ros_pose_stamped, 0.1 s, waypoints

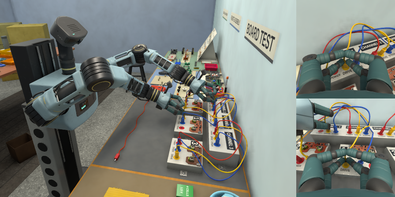R 579 54 82, 91 7 -40, 8 -100 1, 0, tips 19 -4 109, 19 8 109, -19 9 130, -19 -8 130. L 720 142 111, 86 -30 -42, -34 -94 -4, 0, tips 19 4 109, 19 -8 109, -19 -9 130, -19 8 130. Base. Camera 612 -814 539, -21 88 -43, 97 22 -1
right_pose: {position: {x: 0.5785, y: 0.0541, z: 0.0818}, orientation: {x: -0.836, y: -0.034, z: -0.547, w: 0.017}}
right_gripper: {position: 0.0000}
right_thumb: {thumb_x: 0.0186, thumb_y: -0.0042, thumb_z: 0.1093}
right_index: {index_x: 0.0186, index_y: 0.0082, index_z: 0.1091}
right_middle: {middle_x: -0.0186, middle_y: 0.0086, middle_z: 0.1304}
right_ring: {ring_x: -0.0186, ring_y: -0.0082, ring_z: 0.1303}
left_pose: {position: {x: 0.7198, y: 0.1418, z: 0.1111}, orientation: {x: 0.827, y: -0.159, z: 0.533, w: 0.077}}
left_gripper: {position: 0.0000}
left_thumb: {thumb_x: 0.0186, thumb_y: 0.0043, thumb_z: 0.1093}
left_index: {index_x: 0.0186, index_y: -0.0080, index_z: 0.1092}
left_middle: {middle_x: -0.0186, middle_y: -0.0094, middle_z: 0.1303}
left_ring: {ring_x: -0.0186, ring_y: 0.0076, ring_z: 0.1295}
base: {forward: 0.0000, left: 0.0000, turn_left: 0.000}

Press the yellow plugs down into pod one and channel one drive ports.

right_pose: {position: {x: 0.5809, y: 0.0539, z: 0.0789}, orientation: {x: -0.837, y: -0.035, z: -0.545, w: 0.023}}
right_thumb: {thumb_x: 0.0186, thumb_y: -0.0031, thumb_z: 0.1076}
right_index: {index_x: 0.0186, index_y: 0.0061, index_z: 0.1073}
right_middle: {middle_x: -0.0186, middle_y: -0.0064, middle_z: 0.1247}
right_ring: {ring_x: -0.0186, ring_y: 0.0061, ring_z: 0.1244}
left_pose: {position: {x: 0.7217, y: 0.1419, z: 0.1074}, orientation: {x: 0.828, y: -0.159, z: 0.533, w: 0.076}}
left_gripper: {position: 0.0001}
left_thumb: {thumb_x: 0.0186, thumb_y: 0.0032, thumb_z: 0.1079}
left_index: {index_x: 0.0186, index_y: -0.0055, index_z: 0.1077}
left_middle: {middle_x: -0.0186, middle_y: -0.0165, middle_z: 0.1293}
left_ring: {ring_x: -0.0186, ring_y: 0.0136, ring_z: 0.1285}
base: {forward: -0.0001, left: -0.0008, turn_left: 0.000}
